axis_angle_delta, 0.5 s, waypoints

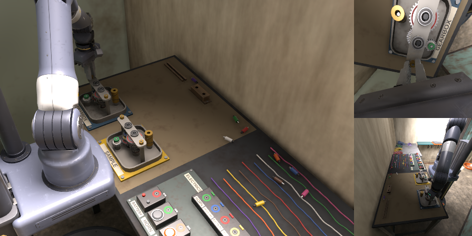R 293 418 117, 0 0 -100, -86 -50 0, 13. Base. Camera -48 -752 939, 40 63 -67, 85 -53 1

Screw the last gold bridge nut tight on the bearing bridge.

position: 0.0 0.0 0.0; rotation: 0.00 0.00 -1.00 61.5; gripper: 0.0
base: 0.0 0.0 0.0
